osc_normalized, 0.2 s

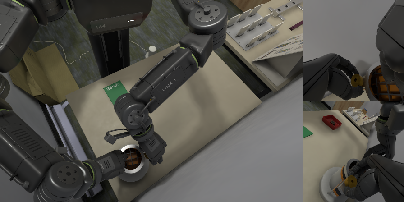R 575 -164 169, 0 0 -100, -13 99 0, 22, tips 13 22 104, 20 56 105, 5 57 106, -8 34 55, -18 32 50. L 594 -53 168, 0 0 -100, -92 -38 0, 22, tips 13 -21 104, 20 -56 105, 5 -55 106, -8 -34 55, -18 -33 50. Base. Camera 640 -125 722, -35 24 -90, 38 92 10

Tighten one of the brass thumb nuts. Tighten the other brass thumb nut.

[0.000, -0.003, 0.000, -0.013, 0.002, -0.368, 0.56, 0.006, 0.020, -0.006, -0.006, -0.001, -0.006, -0.005, -0.029, -0.011, 0.000, 0.000, 0.000, 0.000, 0.000, 0.000, 0.002, 0.000, 0.000, 0.000, 0.002, -0.380, 0.87, 0.012, -0.074, -0.018, -0.005, 0.030, -0.011, 0.000, 0.035, -0.018, 0.000, 0.000, -0.019, 0.005, 0.000, -0.013, 0.000, 0.000, 0.000]
